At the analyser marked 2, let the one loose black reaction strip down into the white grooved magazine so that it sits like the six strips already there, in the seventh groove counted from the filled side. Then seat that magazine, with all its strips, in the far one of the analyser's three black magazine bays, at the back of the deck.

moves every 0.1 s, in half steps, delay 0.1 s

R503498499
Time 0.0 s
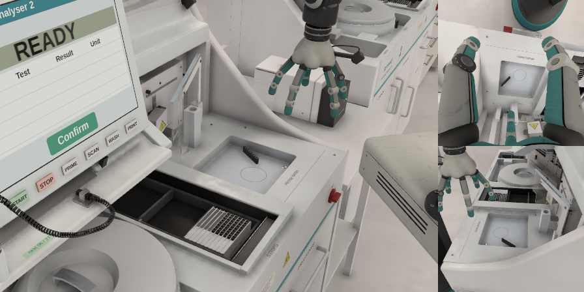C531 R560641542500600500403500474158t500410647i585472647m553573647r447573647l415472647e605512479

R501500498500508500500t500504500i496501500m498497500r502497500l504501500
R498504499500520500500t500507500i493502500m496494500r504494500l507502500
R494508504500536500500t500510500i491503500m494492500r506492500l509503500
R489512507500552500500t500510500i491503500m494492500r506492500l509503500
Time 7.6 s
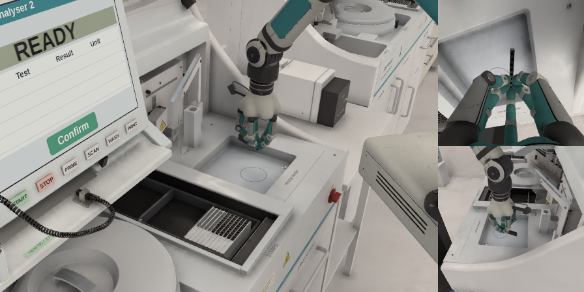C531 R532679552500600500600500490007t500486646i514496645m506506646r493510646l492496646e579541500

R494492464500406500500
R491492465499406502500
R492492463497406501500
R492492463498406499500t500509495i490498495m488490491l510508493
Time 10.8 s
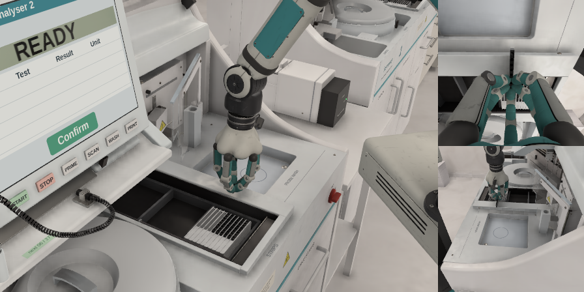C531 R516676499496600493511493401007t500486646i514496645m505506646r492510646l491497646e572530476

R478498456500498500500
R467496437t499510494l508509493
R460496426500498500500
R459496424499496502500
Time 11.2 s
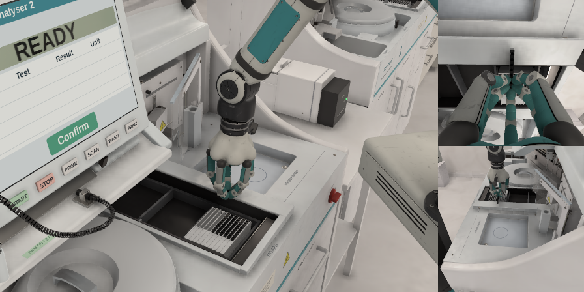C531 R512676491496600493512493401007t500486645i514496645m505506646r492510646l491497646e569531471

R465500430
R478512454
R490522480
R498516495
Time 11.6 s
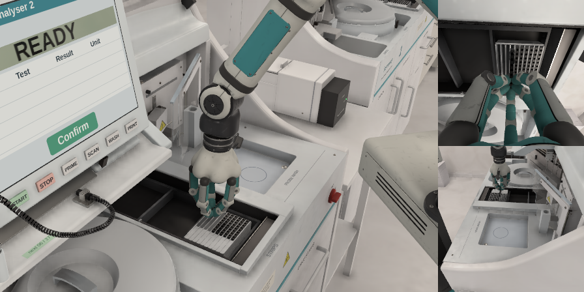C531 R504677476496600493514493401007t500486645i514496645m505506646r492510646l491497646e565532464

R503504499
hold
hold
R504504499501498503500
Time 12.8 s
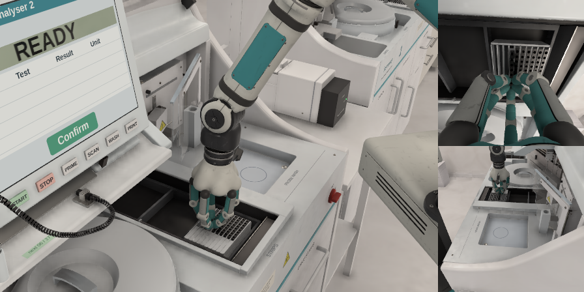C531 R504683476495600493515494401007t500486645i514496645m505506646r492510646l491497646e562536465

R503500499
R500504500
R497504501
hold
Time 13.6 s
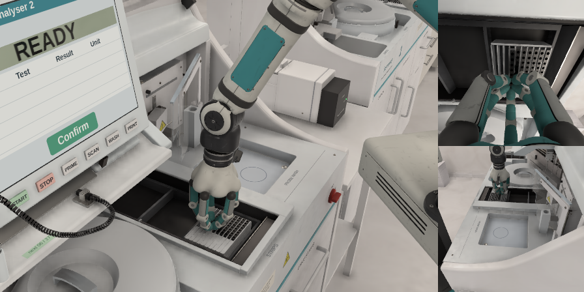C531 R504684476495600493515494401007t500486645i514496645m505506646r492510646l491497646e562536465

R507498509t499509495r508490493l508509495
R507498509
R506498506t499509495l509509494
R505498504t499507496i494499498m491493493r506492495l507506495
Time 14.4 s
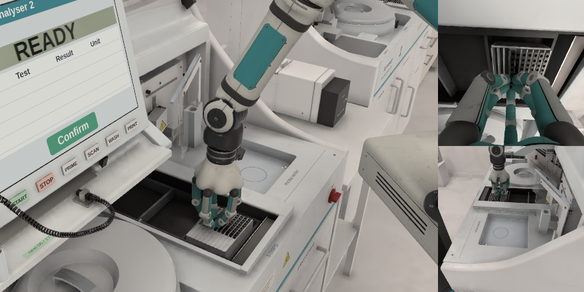C531 R506684478495600493515494401010t500484646i516496646m507508647r492511646l490496647e562536466

Ri501499500l499500500
Rt500497499i503498499m501502499r498502499l497499499
Rt500496499i504497499m502503499r498503499l496499499
Rr498502500
Ri502499500r498502500
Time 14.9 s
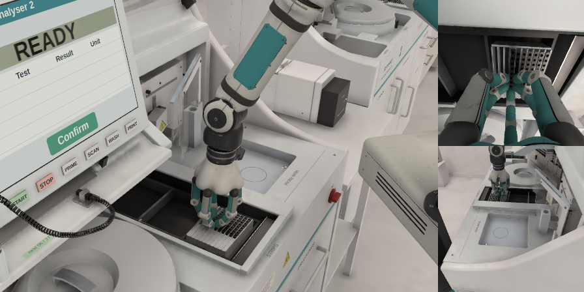C531 R506684478495600493515494401015t500482645i518495645m507509646r490512645l488495646e562536466

Rt500500501i501500501m503505501r499502501l495499501
Ri500500501m503505501r499502501l495499501
Ri499500501
Rt500500501
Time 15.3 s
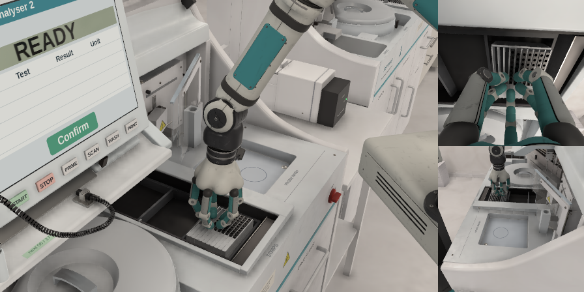C531 R506684478495600493515494401021t500480646i520494646m510514646r489515646l483494646e562536466

Ri499500501r500501500
hold
hold
hold
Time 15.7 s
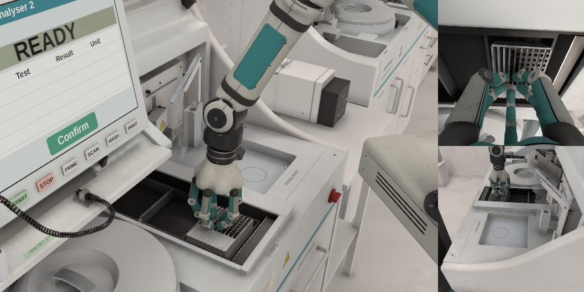C531 R506684478495600493515494401023t500480647i519494646m512516647r488516646l481494647e562536466

R504486499500504500500t500497500i504499500m502503500r498503500l496499500
R505472498501514498500t500493500i508498500m504506500r496506500l493498500
R508474496503538497500t500491500i510497500m506508500r494508500l491497500
R508484494505558493500t500493500i507498500
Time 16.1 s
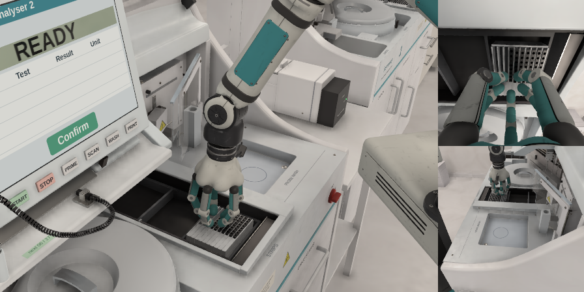C531 R506681478495600493510494401029t500477647i522493646m513518646r487518646l479493647e564534466

R508486494505568493500
R508488496506568494500
R508490496506552496500l499500500
R505492498503534497500
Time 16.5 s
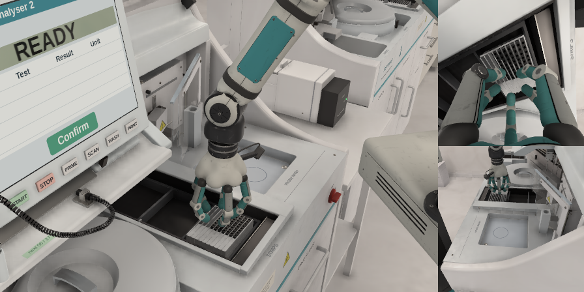C531 R507678478498600499462498408043t500470647i528491646m518524647r482524646l472491647e565532463

R504496499501518498500
R503498499
hold
hold
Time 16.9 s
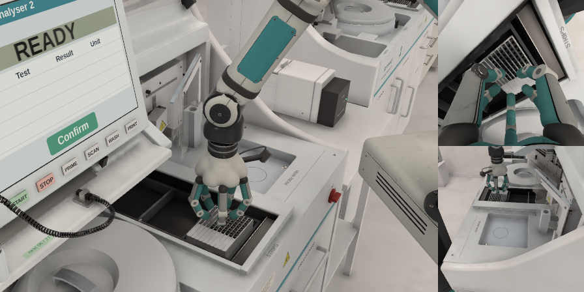C531 R508678477500600500447500415044t500470647i528491647m518524647r482524646l472491647e565531462

Rt500496500i503499500m502503500r498503500l496499500
Rt500493500i507498500m504506500r496506500l493498500
Rt500490500i510497500m506508500r494508500l490497500
Rt500489500i511496500m507509500r493509500l489496500
Rt500489500i511496500m507510500r493509500l489496500
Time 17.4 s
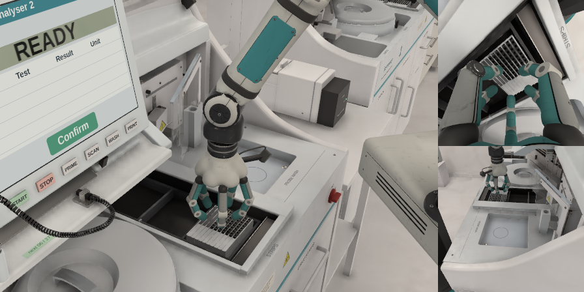C531 R508678477500600500448500415059t500462647i536489647m522530647r478530646l464489647e565531462

Rt500489500i511496500m507510500r493510500l489496500
Rt500489500i511496500m507510500r493510500l489496500
Rt500489500i512496500m507510500r493510500l489496500
Rt500489500i512496500m507510500r493510500l489496500
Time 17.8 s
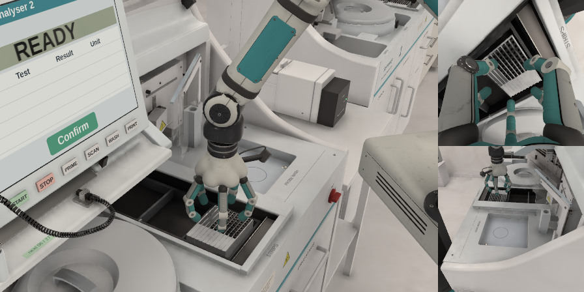C531 R508678477500600500448500415087t500448647i548484647m530542647r470541646l451484647e565531462

Rt500489500i512496500m507510500r493510500l488497500
R503498499500502500500t500500499i501500500m500501500r500501500l499500500
R503500499500512500500t500500499i501500500m500500499r500501500l499500500
R504500499500526500500t500498500i502500500m501502500r499502500l498499500
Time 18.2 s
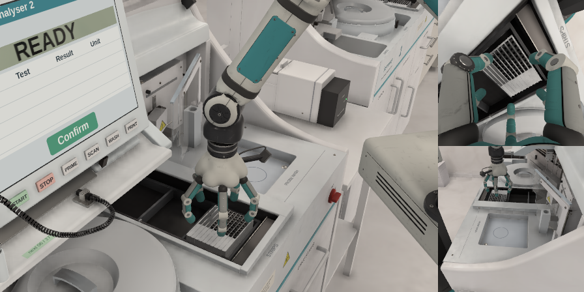C531 R508678477500600500446500416106t500440646i558481647m536549647r464549647l442481647e565531462

R504500499500542500500t500492500i507498500m505506500r495506500l493498500
R504502499500556500500t500490500i509497500m506508500r494508500l490497500
R507504498500568500500t500490500i510497500m506508500r494508500l490497500
R507504498500572500500t500493500
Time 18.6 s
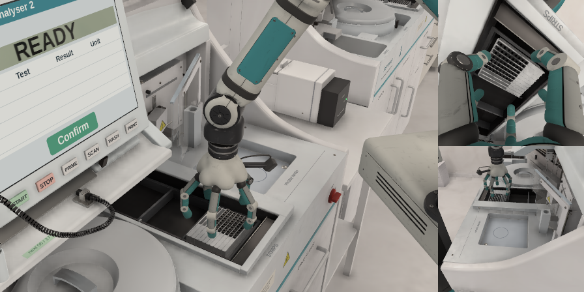C531 R508679477500600500419500441121t500432646i565479647m540555647r460555647l435479647e565532462

R507504498500566500500
R506502500500554500500
R504500499500538500500m501501500r499501500
R504500499499524502500
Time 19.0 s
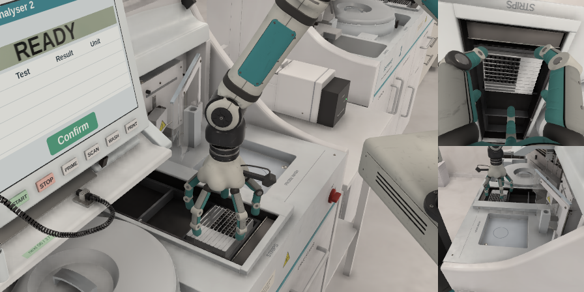C531 R509679477500600500401500483130t500426646i570478647m543559647r457559647l430478647e565532463

hold
R503498499500502500500
hold
hold
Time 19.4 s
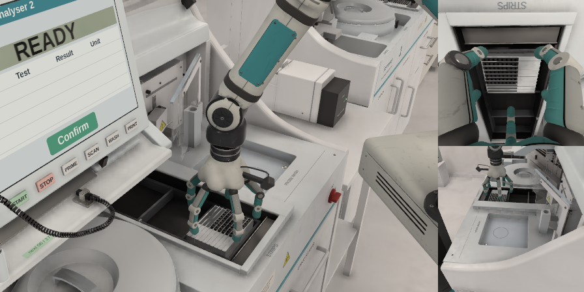C531 R509680477500600500400500491131t500426646i570478647m543560647r457560647l430477647e565532463

R504514501
R504528501
R502528501
R502522501
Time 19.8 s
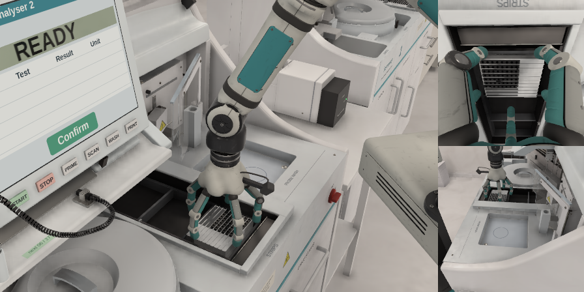C531 R509684477500600500400500491132t500426646i570478647m543560647r457560647l430477647e563534463

R504520499
R503518499
R503510499
hold
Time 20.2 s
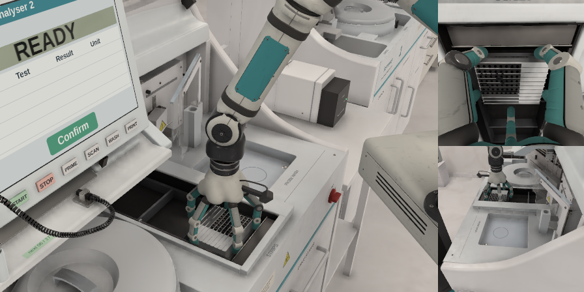C531 R509688478500600500400500491132t500426646i570478647m544560647r457560647l430478647e560538464

hold
Rt500504500i498500500m498498500r502498500
Rt500506500i496501500m497496500r503497500
Rt500505500r503496500
Ri496501500m501501500r502496500
Rt500501500i496501500r502496500l499499500
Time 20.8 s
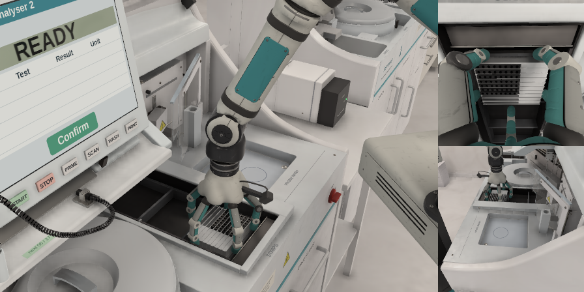C531 R509688477500600500400500491125t500431646i567478647m543558647r459557647l430478647e560538464

Rt500501500i496501500r503496500
Rt500502500i496501500r503496500
Rt500502500i496502500r503496500
Rt500502500i501500500r503496500
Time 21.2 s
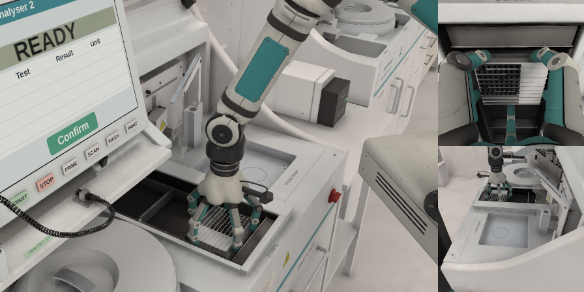C531 R509688477500600500400500490121t500433646i563479647m544560647r462552647l430478647e560538464

Rt500502500i501500500r503496500
Rr503496500
Rt500502500r503496500
Rt500502500r503496500
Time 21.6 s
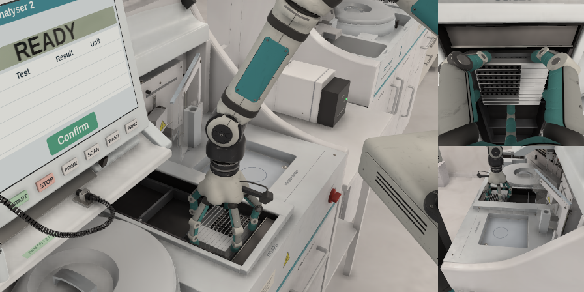C531 R509688477500600500400500490116t500435646i563479647m544560647r465548647l430478647e560538464

Rt500498500r503496500
Rt500502500i494502500m496495500r503495499l505501500
Rt500509500i484505499m490486501r509488498l515504501
Rt500517499i476508498m484479500r513482496l524507500
Rt500518499i476508498m484479500r515481496l525508500
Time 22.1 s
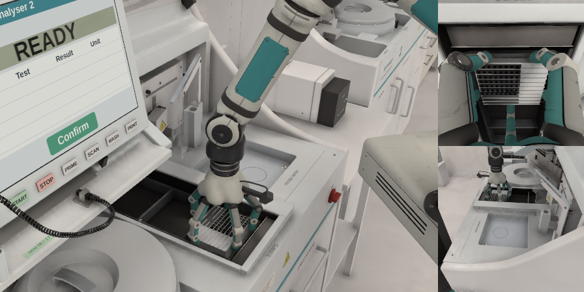C531 R509689478500600500400500491112t500436646i560480647m543557647r467545646l432478647e560538464

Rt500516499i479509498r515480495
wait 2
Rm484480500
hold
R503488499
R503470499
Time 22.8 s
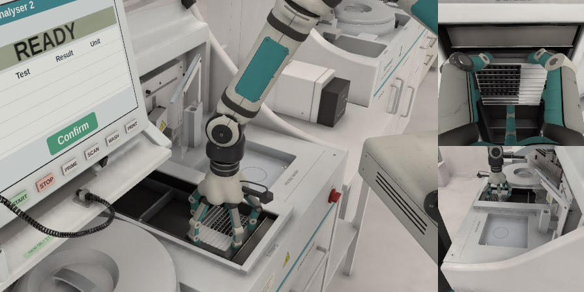C531 R510688478500600500400500491110t500437647i558479647m542557647r467545646l432478647e560538464

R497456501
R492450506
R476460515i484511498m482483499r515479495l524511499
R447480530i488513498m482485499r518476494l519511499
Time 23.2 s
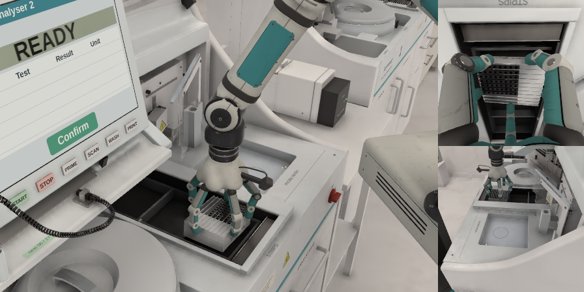C531 R508679478500600500400500491105t500443646i553478647m541553647r465545647l439477648e564533463

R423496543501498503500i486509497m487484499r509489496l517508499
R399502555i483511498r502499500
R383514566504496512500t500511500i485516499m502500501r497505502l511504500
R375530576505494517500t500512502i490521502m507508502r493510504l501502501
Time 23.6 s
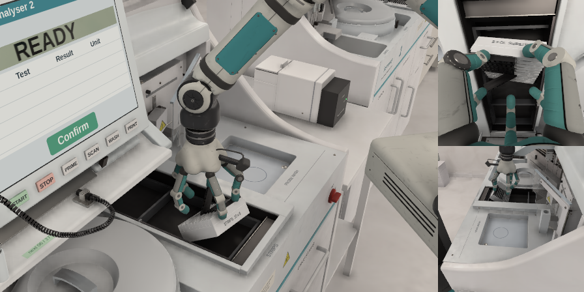C531 R497673484506600499400506492084t500428645i558460644m527538647r481526642l446482647e561538465

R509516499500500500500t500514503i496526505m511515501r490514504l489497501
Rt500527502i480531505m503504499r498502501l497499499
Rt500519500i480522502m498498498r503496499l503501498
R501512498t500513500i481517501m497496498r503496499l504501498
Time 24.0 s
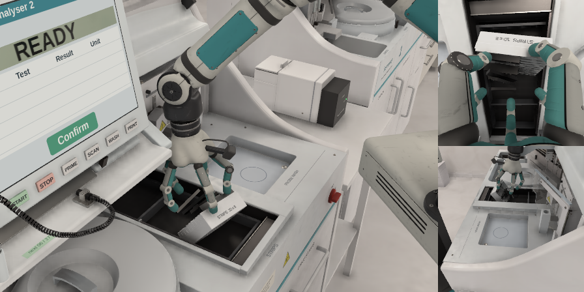C531 R495672485514599495401514493094t500436646i564468645m534547647r474535645l444482648e558542467

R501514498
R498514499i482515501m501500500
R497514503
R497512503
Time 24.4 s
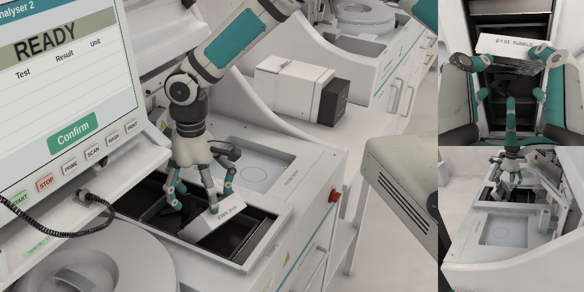C531 R496671484511599497401510491087t500439646i562472645m532544646r477532645l447483646e560539466

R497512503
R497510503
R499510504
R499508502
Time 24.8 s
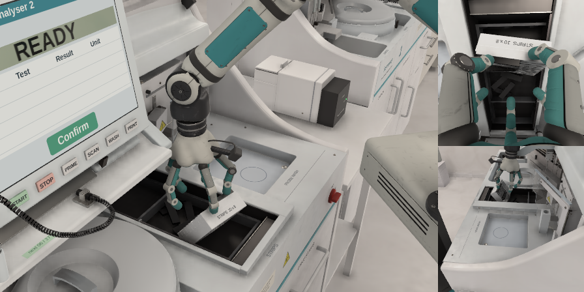C531 R496671484510599497401509491086t500441646i562473645m533544646r477532645l447483646e560538466

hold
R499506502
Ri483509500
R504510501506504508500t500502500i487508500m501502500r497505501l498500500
